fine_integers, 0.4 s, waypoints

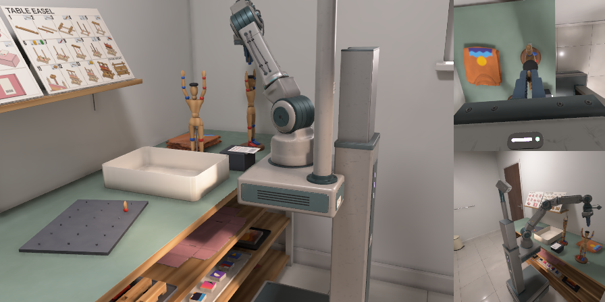R 417 -492 419, 0 -23 -97, -100 0 0, 7. Base. Camera -362 1367 564, 42 -86 -27, -90 -43 -3
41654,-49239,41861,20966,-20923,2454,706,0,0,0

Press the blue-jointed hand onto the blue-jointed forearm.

41478,-54075,40394,20945,-20926,2534,0,-3,1,-2
